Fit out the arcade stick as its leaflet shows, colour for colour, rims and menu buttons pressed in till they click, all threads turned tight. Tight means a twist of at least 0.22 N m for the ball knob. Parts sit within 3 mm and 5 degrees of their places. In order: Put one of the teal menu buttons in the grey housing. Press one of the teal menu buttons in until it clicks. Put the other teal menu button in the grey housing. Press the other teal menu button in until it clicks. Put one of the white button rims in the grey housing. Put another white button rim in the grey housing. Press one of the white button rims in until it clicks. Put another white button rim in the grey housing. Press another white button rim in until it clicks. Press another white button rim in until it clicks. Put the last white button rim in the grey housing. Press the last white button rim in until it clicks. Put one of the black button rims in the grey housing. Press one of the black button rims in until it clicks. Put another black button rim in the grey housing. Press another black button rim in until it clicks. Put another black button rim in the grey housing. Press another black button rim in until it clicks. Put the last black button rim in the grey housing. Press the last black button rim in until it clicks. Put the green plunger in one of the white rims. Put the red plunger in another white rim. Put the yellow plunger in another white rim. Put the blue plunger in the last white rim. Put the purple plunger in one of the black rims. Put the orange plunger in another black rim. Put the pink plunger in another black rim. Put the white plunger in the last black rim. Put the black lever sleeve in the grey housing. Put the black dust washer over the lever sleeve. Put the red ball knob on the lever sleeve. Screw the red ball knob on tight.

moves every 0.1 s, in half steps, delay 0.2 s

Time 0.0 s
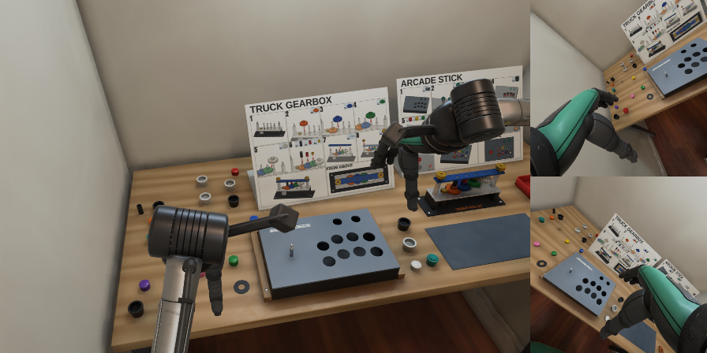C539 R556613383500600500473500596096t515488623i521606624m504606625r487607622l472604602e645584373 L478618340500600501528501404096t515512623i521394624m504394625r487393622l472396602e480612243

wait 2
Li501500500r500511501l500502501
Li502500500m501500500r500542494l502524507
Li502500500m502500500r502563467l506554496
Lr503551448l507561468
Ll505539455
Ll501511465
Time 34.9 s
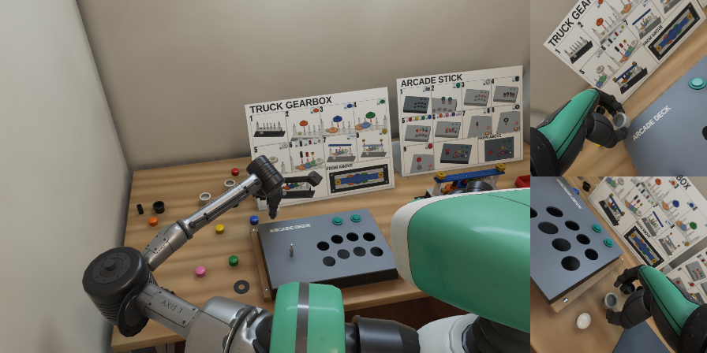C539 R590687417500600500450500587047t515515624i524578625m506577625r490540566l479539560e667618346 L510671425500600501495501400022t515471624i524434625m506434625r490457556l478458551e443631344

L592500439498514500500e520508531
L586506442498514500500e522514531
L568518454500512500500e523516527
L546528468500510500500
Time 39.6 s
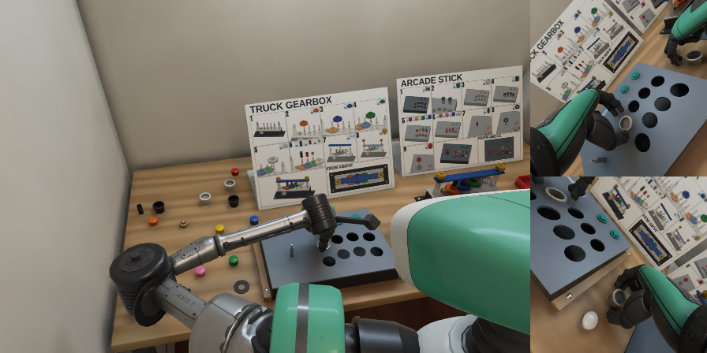C539 R590695417500600500450500587047t515516624i524578625m506578625r490540566l479539560e666622347 L532679410501600505483505402036t514478624i524427625m506427625r490460564l479461558e448637351

Rt500501500 Ll500500501
Rt500504500i500497500m500497500 Lt501498500i500503500m500503500r500500501
R502494500t500509500i500492500m500492500 Lt501493500i500508500m500508500
R500486498t500512500i500488500m500488500 L500502502t501497500i500503500m500503500
R500486500t500511500i500488500m500488500 L500504502t501492499i499504499m500503499r500500499l500500499
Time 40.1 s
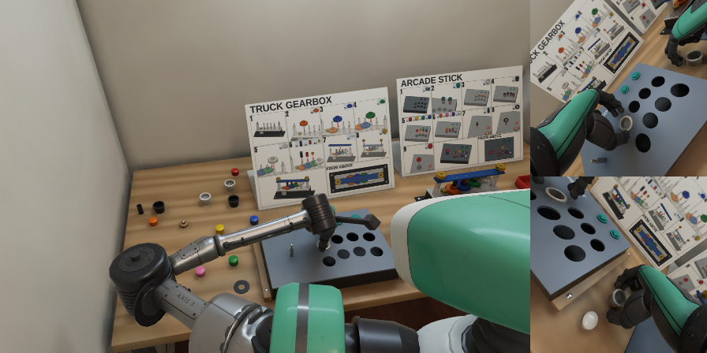C539 R590695417500600500450500587037t515521624i524573625m506573625r490540566l479539560e667622347 L532679410501600505483505402027t515474624i524433625m506433625r490460566l479461559e448637351

Rt500504499i499498499m500498499 Lt500500501i499502500m500502500r500500501l501500500
Rt501516495i499493498m500494497r500500497l500501498 L500502498t500498500i500504500m500504500
Rt503527490i498489496m500489495l501500497 Lt499498501m500504501r500500501l500500501
Rt503527490i498486496m500486495r500500497l501501497 L500504500t499496500i500504500m500504500
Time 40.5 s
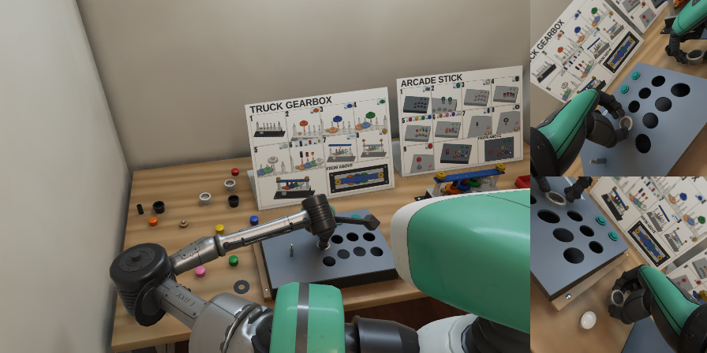C539 R590693417500600500450500587024t515528624i524567625m506567624r490540566l478539559e667622347 L532679411501600505483505402022t516472624i523435625m506435625r490460566l479461559e448637351

Ri498485496r500500497l501501497 L500506500t500498500i500501500m500501500
R500498500m499486495r500500497 L500510500t501488496i499506498m500506497r500500498l500500498
R500492500r500500497l500500498 L500514500t500499500i500501500m500501500r500500499l501500500
R498476500t503526490r500500497l500500498 L500518500t501494499i500502500m500502500l501500499
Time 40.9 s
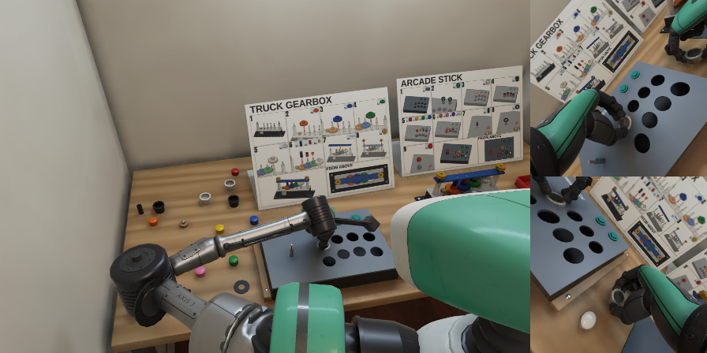C539 R590693417500600500450500587021t515530623i524565625m506566624r490540561l479540555e667622347 L532681411501600505483505402013t515468624i524439625m506440624r490460565l478461559e448637351

R494462499e500478498 L500522500t502487497i499505499m500503499r500500498l500499498
R480452501r500501497l500501498e493474505 L500522500r500500497l500500497
R467452504e486478512 Lt502487496i499506498m500504498
R473472503e489486511 L500522502498500500500t503486496i499507498r500500497l501499498
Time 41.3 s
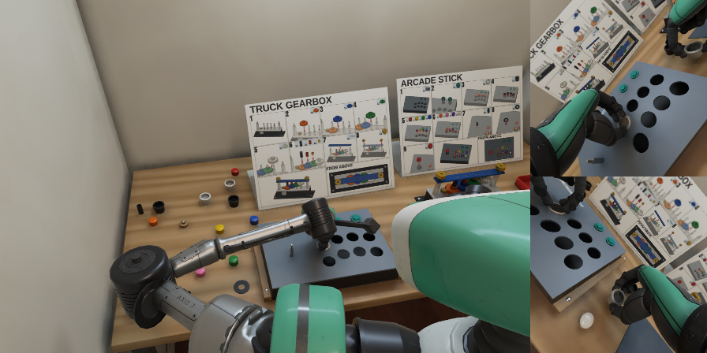C539 R587685416500600501450499587020t515530623i524565625m505566625r490541558l479541553e667618347 L532681410501600506483506402011t513467624i523438625m506443623r490460563l479461557e448638350

Rr500501499l500501499 Lt503489497i499507498r500500497l501499498
L499522504t503490497i499506498m500499501l501499498
R501502504 Lt502492498i500505498m500498501r500500497l500500498
Rr499501499 Lt502493498m500497501l500500498
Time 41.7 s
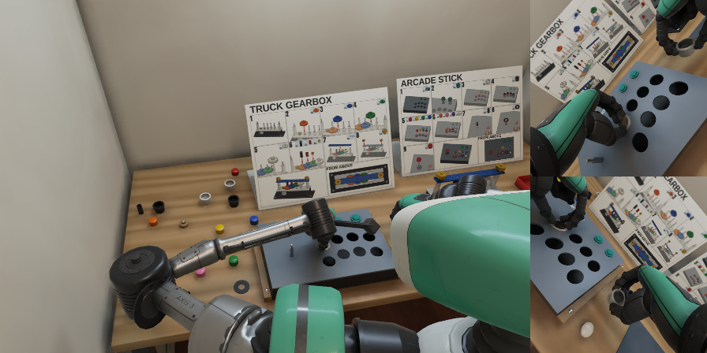C539 R585682416500600500450500587020t515530623i524565625m505566625r490542557l478542551e665616348 L533681410501600506483506402011t513467624i523438625m506445622r490460560l479460555e448638351

Li500504499r500499497l500500498
R499502506 Lt503491498i499505499m500501500l500499498
R499502508 Lt504487496i499507498m500503499
R499502508 Lt504484496i499508498m500504499r499499499
Lt504485496m500502499l500499499
